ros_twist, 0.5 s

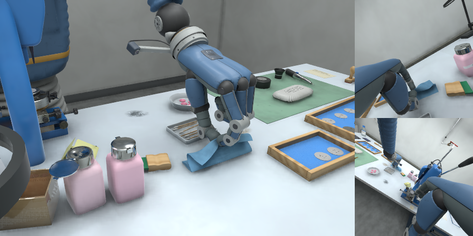R 415 -11 254, 0 0 -100, 100 0 0, 154, tips 26 -17 196, 37 167 199, 7 168 200, -22 168 194. L 936 304 31, 32 1 -95, -94 -9 -31, 0, tips 30 -60 175, 34 -84 177, 11 -72 102, -19 -69 90. Camera 1313 -66 346, -74 50 -44, 55 84 3

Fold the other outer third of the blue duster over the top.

right_twist: {linear: {x: 0.002, y: 0.001, z: -0.001}, angular: {x: 0.00, y: 0.00, z: 0.00}}
right_gripper: {position: 0.154}
right_thumb: {thumb_x: 0.000, thumb_y: 0.000, thumb_z: 0.000}
right_index: {index_x: 0.000, index_y: 0.000, index_z: 0.000}
right_middle: {middle_x: 0.000, middle_y: 0.000, middle_z: 0.000}
right_ring: {ring_x: 0.000, ring_y: 0.000, ring_z: 0.000}
left_twist: {linear: {x: 0.037, y: 0.001, z: -0.003}, angular: {x: -0.01, y: -0.04, z: -0.02}}
left_gripper: {position: 0.000}
left_thumb: {thumb_x: 0.000, thumb_y: 0.000, thumb_z: 0.000}
left_index: {index_x: 0.000, index_y: 0.000, index_z: 0.000}
left_middle: {middle_x: 0.000, middle_y: 0.000, middle_z: 0.000}
left_ring: {ring_x: 0.000, ring_y: 0.000, ring_z: 0.000}
